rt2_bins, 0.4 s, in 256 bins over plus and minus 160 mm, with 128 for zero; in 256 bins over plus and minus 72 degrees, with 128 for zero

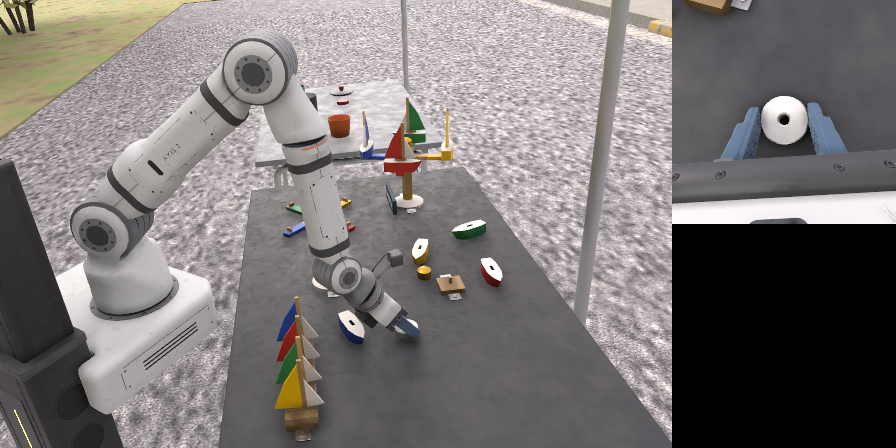R 350 -425 19, 54 -30 -79, -49 -87 0, 46. Base. Camera -477 -873 737, 72 52 -46, 55 -83 -9

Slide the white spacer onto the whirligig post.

0 130 135 149 128 128 130 172 128 128 128
